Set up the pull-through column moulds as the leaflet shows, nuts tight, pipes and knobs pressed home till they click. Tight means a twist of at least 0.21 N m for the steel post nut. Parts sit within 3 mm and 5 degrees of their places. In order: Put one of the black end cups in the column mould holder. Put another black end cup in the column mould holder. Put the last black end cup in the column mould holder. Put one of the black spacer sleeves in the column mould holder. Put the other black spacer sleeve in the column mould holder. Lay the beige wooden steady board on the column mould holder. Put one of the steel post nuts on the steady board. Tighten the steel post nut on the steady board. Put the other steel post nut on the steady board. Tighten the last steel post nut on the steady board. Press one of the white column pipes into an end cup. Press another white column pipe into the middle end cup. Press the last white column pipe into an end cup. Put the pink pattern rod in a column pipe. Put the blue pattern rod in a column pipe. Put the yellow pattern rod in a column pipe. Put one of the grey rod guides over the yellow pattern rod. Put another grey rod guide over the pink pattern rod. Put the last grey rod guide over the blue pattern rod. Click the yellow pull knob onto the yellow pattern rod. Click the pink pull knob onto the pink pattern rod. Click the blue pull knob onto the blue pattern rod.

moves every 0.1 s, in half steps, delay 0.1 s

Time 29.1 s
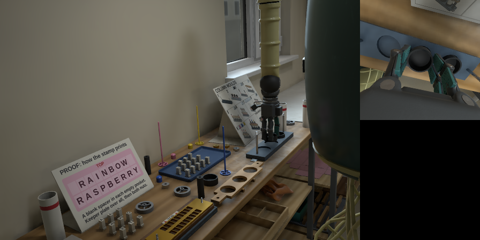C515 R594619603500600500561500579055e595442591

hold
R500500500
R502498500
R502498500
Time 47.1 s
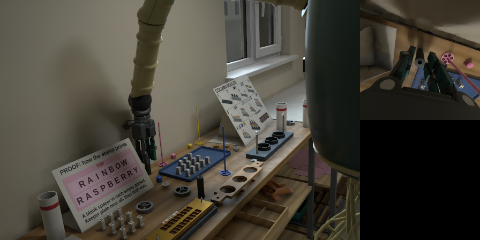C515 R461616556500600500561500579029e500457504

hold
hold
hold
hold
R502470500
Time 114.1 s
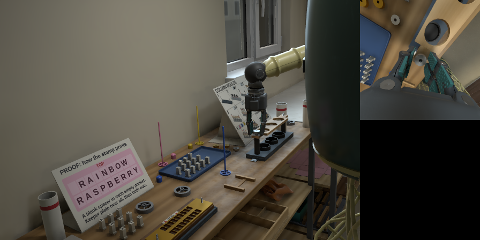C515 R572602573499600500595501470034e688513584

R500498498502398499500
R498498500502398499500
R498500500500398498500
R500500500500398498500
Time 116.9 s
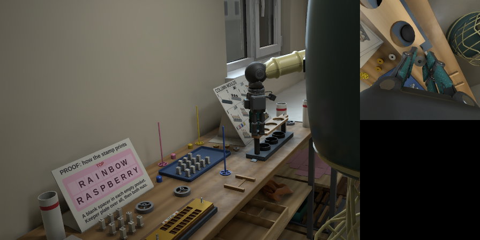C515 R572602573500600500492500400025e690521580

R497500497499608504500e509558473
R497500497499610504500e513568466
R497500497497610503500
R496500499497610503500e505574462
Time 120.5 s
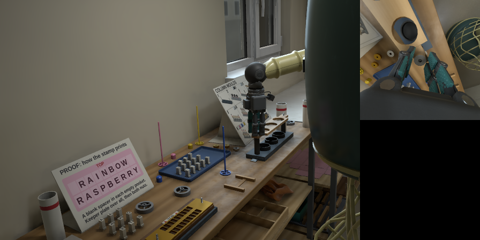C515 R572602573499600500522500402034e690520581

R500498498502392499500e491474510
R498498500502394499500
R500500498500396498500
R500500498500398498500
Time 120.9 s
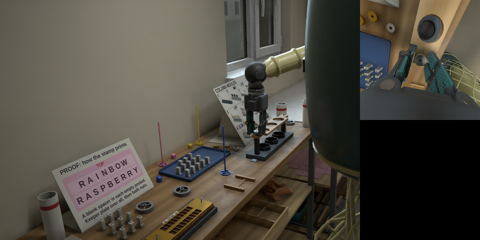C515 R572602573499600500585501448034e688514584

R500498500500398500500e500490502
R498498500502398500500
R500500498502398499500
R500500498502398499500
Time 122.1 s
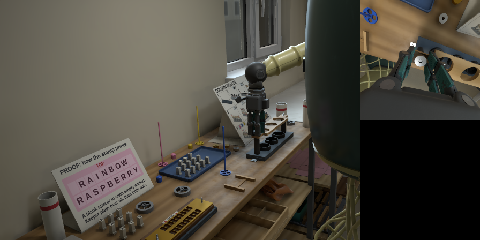C515 R572602573499600500557501582029e686507586

hold
R497500497500508500500
R499500498500544500500e505510497
R499500498500582502500
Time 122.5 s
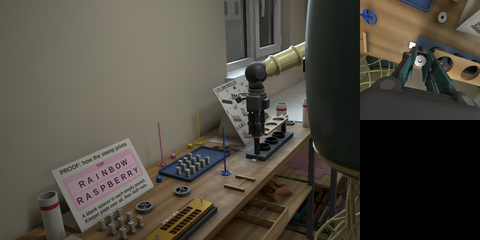C515 R572602573499600500559501581023e686507586

R499500498498600501500
R497500497498604501500
R497500497498602501500
R497500497497604503500
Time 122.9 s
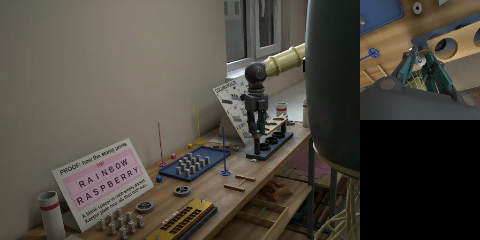C515 R572602573500600500598500518023e687509585

R497500497499606504500e509524490
R499500498499604504500
R497500497497604503500
R497500497497604503500
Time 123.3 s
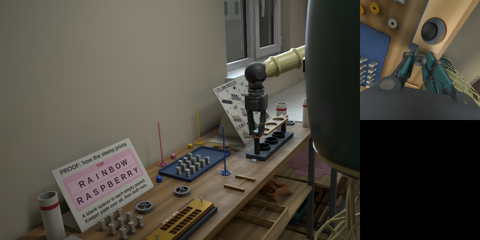C515 R572602573500600500583500444022e688513584

R497500497500604502500e511530488
R497500497500606502500
R497500497499608504500
R497500497499610504500e513542481
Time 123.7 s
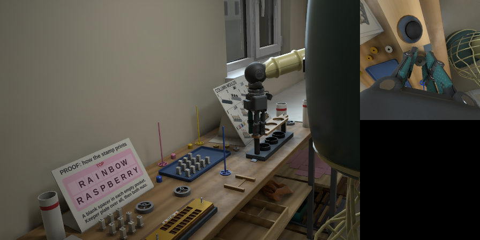C515 R572603573500600500519500402022e689518582

R499500498497610503500
R497500497497608503500e510554476
R497500497498608501500e509560473
R497500497498610501500
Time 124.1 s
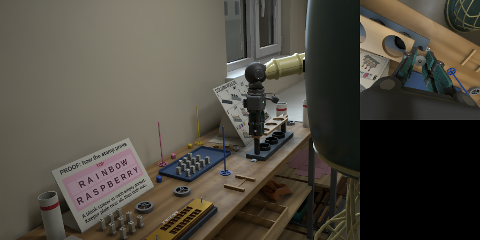C515 R572603573500600500442500418022e691527578

R497500497500586502500
R497500497500542502500
Re505520489
hold
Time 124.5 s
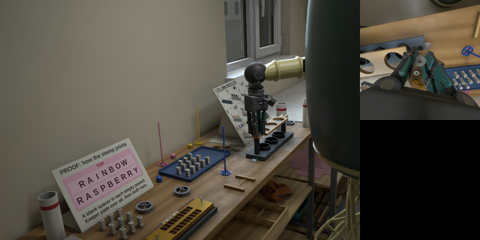C515 R572603573500600500411500455022e692535574

hold
R499498498500528502500
R499500498500556502500
R499498498499566504500
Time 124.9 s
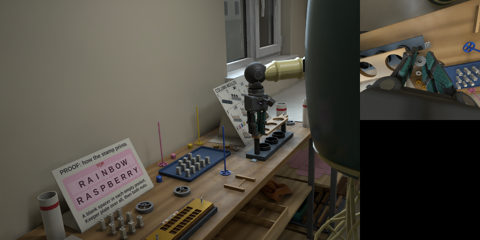C515 R572603573500600500405500468022e692538573

R497498497499566504500e503554470
R497498497500566502500
R497498497498568501500
R497498497500568502500e502514490
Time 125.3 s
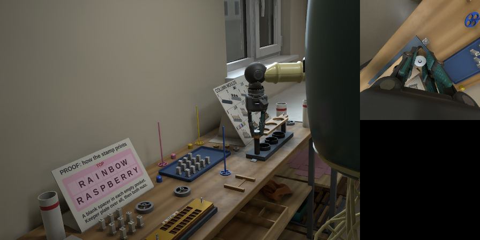C515 R572603573500600500401500515023e692547568

R499498498500570502500e502508492
R499498498500570502500e502500499
R499498498500566502500e501496502
R499498498500542502500
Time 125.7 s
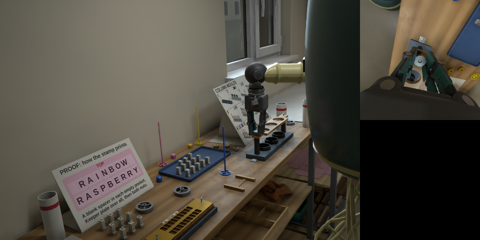C515 R572603573499600500420499560024e692550567

hold
R499498498500508500500
hold
hold
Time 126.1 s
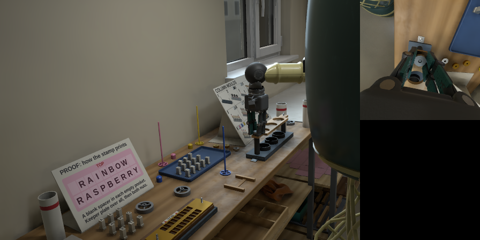C515 R572603573499600500427499569025e693549567

R497498497500504500512
hold
hold
hold
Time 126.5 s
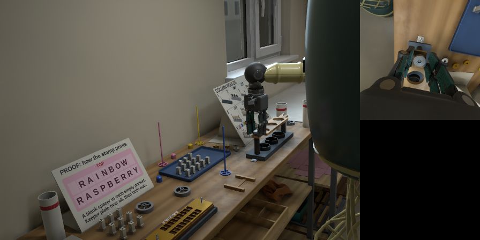C515 R572603573499600500428499569037e692549567

R500496498
R500480502500494500500
R497466505500486500500
R491468510500476500500
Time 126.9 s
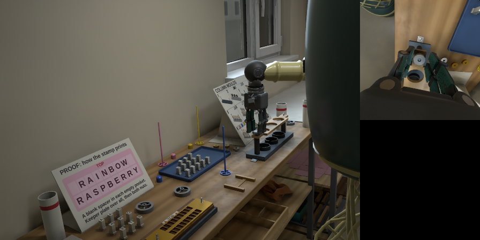C515 R572600573499600500426499567037e692548568

R486478515500468500500
R485488519500464500500
R487492519500462500500e488472522
R487494517500462500500e487474519
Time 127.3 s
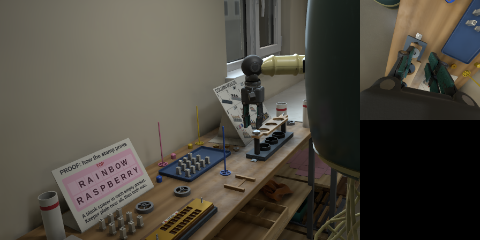C515 R569596577499600500412499548037e690541573

R485494517500464500500e486472521
R485496517500464500500e486470521
R485498519500462500500e484472521
R487498517500462500500
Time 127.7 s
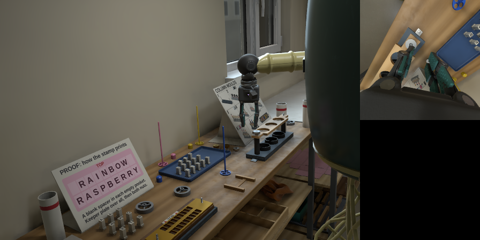C515 R566595581499600499402499522037e687535578

R487498517502464500500
R485498517502464500500
R485500517500462500500
R485500517500462500500e485474517
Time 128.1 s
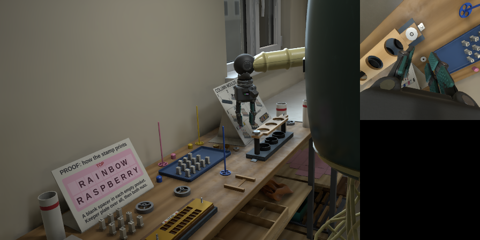C515 R563595584499600500400499497037e684528582

R487500517500464500500e486476515
R487502517500464500500e483472516
R487504519500462500500e481462520
R485506517500462500500e474430529
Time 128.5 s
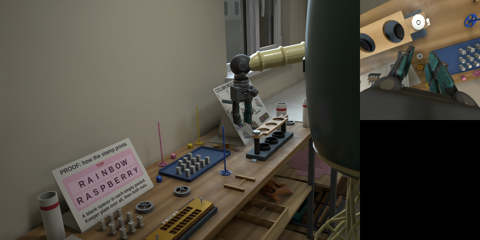C515 R560596589500600499406499466037e680522586

R485508517500464500500e467410533
R485510519502464500500e452392535
R485512517502462500500e447392532
R485512517500462500500e439398528
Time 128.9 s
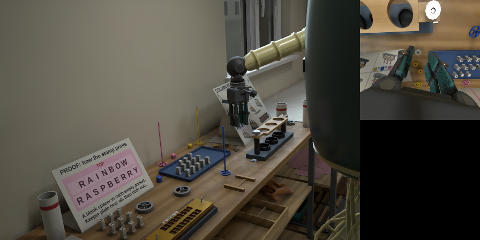C515 R558598593500600499417499444037e672502593

R486516515500464500500
R488528514500468500500
R491544512500474500500
R494562507500486500500e407442516
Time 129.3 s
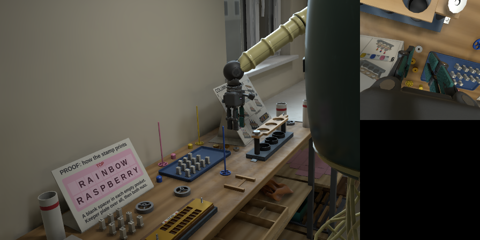C515 R555604597501600499437500423037e658482598

R496576501500496502500e385438514
R498568500e405464509
R500550498
R502524499
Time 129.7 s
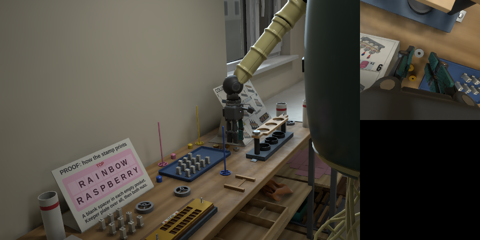C515 R554619597501600499440500420037e636471601

hold
hold
R499498498
hold
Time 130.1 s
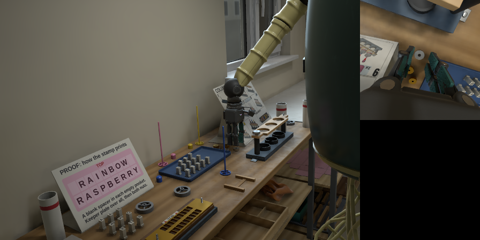C515 R554621598500600499440499420037e633472602

hold
hold
hold
R500516500
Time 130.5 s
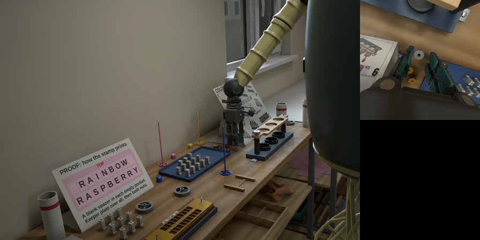C515 R554621597500600499440499420037e633472602

R500530500500500498500
R501534502
R500530502
R502516500
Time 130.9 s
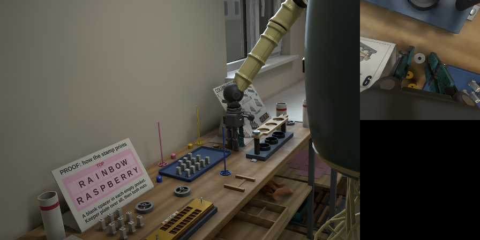C515 R554627598501600499439500420037e628474602

R502504499
R500498498
R499498498500500500477
hold
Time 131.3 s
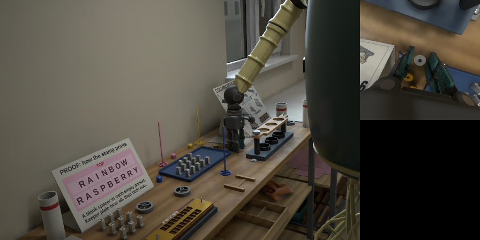C515 R555628598501600499439500420037e627475603

hold
hold
hold
hold
R500474500
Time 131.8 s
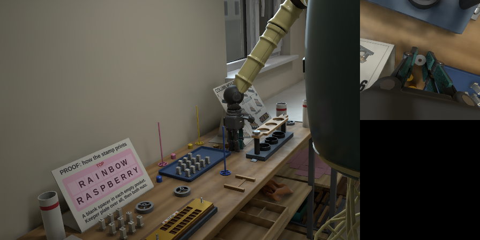C515 R554628598501600499439500420023e627474603

R500446500
R500426498e570492493
R501420496e579502491
R508438502500498500500e575512490
